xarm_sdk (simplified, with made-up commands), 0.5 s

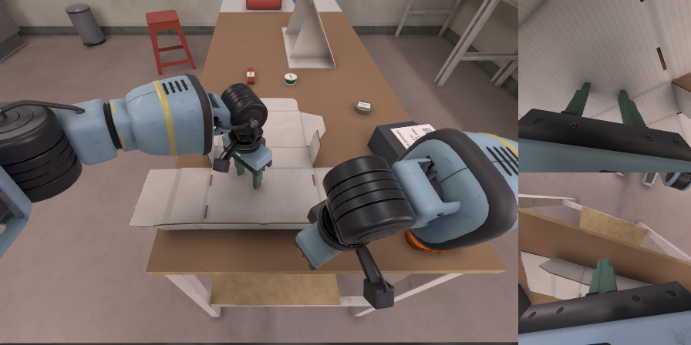R 360 -112 74, 13 -2 -99, -50 86 -8, 0. L 566 25 15, 1 -1 -100, 71 70 0, 49. Base. Head 0 52. Camera 207 0 485, 62 0 -78, 0 -100 0
right.set_servo_cartesian([360.1, -111.9, 74.2, -175.2, 6.0, -149.1])
right.set_gripper_position(0)
left.set_servo_cartesian([565.9, 25.4, 14.9, 179.9, 1.1, 134.8])
left.set_gripper_position(382)
base.move(0.0, 0.0, 0.0)
head.move(-0.1, 51.6)

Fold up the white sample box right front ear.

right.set_servo_cartesian([390.3, -186.5, 29.2, -180.2, 0.2, -180.1])
right.set_gripper_position(3)
left.set_servo_cartesian([563.2, 26.7, 2.9, 179.9, 0.6, 134.7])
left.set_gripper_position(387)
base.move(0.0, -0.1, 0.0)
head.move(-0.1, 51.7)
